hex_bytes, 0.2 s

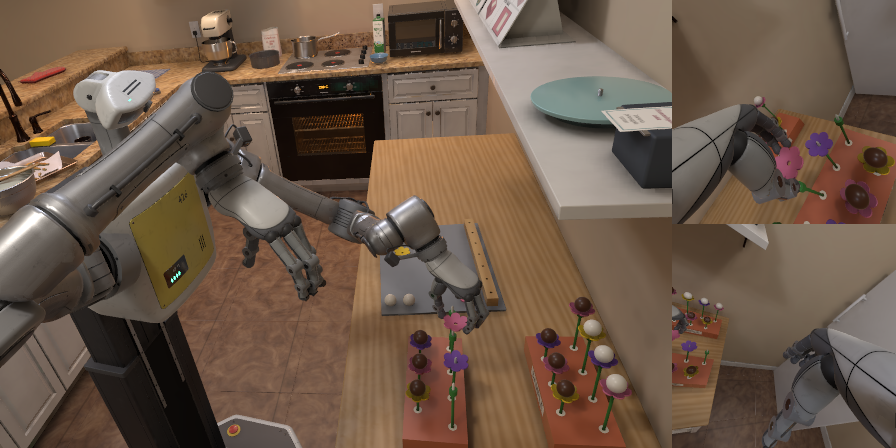R -124 429 576, 0 100 0, 81 0 -59, 104, tips 9 -10 133, 25 112 135, 7 113 135, -11 113 131. L 169 743 774, 0 100 0, -79 0 62, 45, tips 13 -18 134, 26 -80 136, 6 -80 135, -11 -45 64. Base. Camera 1776, -6 53 85, 99 11 0

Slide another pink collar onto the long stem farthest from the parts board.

800800800800800800000800800800800800800800800800800800800A286EB81D7EF7FA816B4D800800800800800800800800800800800800800800800
